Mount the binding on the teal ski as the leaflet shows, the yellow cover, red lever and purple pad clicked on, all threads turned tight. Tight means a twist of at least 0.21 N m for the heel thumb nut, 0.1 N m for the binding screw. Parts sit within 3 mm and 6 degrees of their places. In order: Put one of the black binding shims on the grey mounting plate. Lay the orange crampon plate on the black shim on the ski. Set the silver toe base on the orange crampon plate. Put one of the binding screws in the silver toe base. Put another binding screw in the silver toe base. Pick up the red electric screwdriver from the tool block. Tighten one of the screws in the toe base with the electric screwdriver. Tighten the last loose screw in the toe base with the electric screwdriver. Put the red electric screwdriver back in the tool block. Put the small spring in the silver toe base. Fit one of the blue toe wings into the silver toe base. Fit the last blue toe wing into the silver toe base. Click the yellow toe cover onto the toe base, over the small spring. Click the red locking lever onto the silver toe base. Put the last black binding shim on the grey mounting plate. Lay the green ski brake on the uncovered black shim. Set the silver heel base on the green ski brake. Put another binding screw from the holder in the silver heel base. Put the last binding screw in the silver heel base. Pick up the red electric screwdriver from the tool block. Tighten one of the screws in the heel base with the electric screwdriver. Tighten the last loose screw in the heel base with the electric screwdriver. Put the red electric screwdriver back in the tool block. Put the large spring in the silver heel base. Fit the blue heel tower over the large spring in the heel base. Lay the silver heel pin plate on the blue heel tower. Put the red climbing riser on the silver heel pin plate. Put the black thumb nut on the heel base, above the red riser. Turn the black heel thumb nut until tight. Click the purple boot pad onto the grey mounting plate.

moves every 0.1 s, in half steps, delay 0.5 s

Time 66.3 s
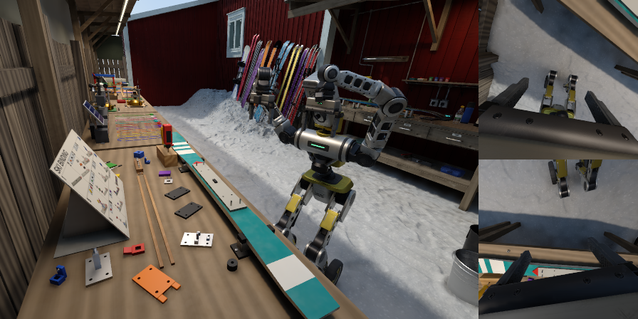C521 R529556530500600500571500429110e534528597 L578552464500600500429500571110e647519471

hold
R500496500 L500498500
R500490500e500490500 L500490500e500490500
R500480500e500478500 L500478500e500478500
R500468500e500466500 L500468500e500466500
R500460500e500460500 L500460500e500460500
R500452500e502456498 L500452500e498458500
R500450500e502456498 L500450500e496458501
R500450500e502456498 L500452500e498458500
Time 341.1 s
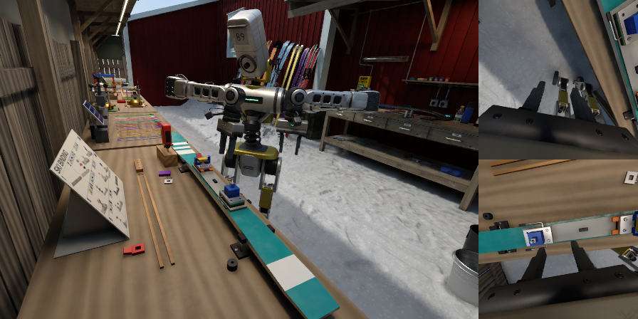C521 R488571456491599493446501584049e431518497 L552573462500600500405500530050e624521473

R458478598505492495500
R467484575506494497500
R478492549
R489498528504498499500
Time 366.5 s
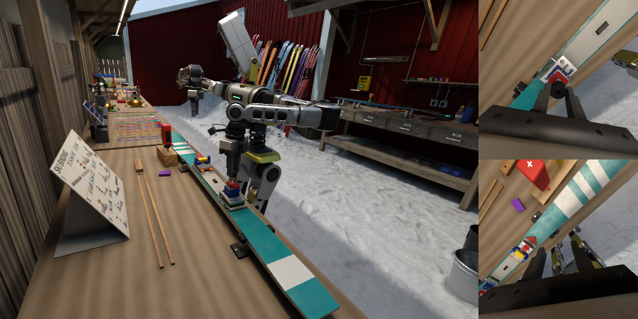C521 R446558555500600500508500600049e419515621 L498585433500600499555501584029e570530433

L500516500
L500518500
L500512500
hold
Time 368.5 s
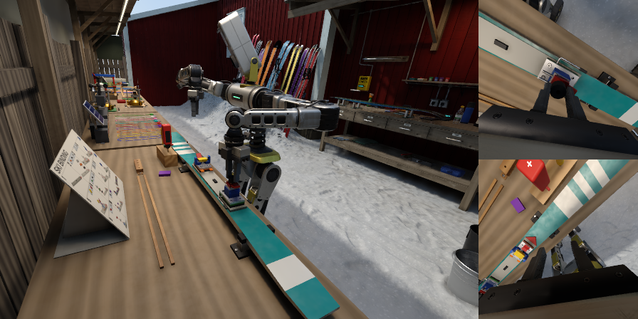C521 R446558555500600500508500600049e419515621 L498590433501600500560500420029e570530433

L498502500500624500500
L498502500502622500500
L498502500502622500500
L498502500500624500500
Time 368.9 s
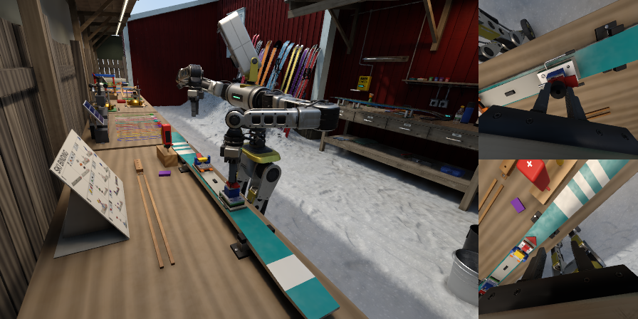C521 R446558555500600500508500600049e419515621 L498590433501600500475500403029e570530433

L498502500500624500500
L498502500502622500500
L498502500500622500500
L500502500500622500500
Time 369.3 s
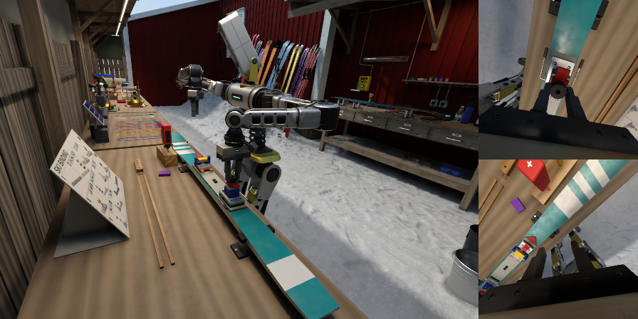C521 R446558555500600500508500600049e419515621 L498591433500600500409500459029e570530433

L500502500500620500500
L500502500500610500500
L500502500500594500500
L500502500500556500500e498504498
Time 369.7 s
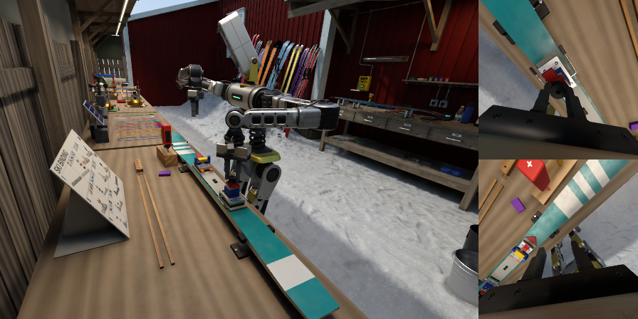C521 R446558555500600500508500600049e419515621 L498591433500600500417500556029e570530433

L500502500500520500500
hold
hold
L500502500500500500510
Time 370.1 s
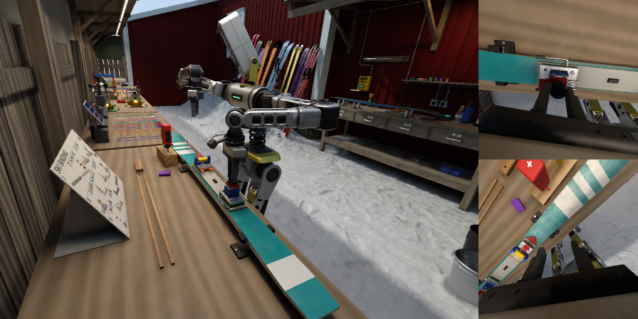C521 R445558555500600500508500600049e419515621 L498591433500600500475500597029e570530433

L500502500500500500507
L500500500500494500500
L500500500500462500500
L500500500500426500500
